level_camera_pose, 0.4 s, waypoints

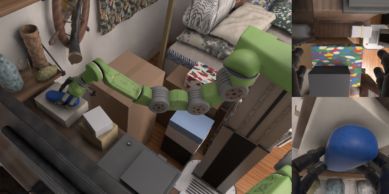R -299 860 674, -66 75 0, 1 1 -100, 54, tips 19 -32 146, 18 38 147, -18 37 146, -18 -34 146. L 209 718 115, -8 99 7, 61 -1 79, 126, tips 18 74 147, 18 -74 147, -18 -74 147, -18 74 147. Camera 953, 7 77 63, 100 -9 0
R425715419434575500501501400054t500500500i500500500m500500500r500500500 L552679279492599507561499579126t500500500i500500500m500500500r500500500

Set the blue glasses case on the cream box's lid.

R425715419434575500501500400061t500496500i500503500m500503500r500497500 L552679279492599507561500579126
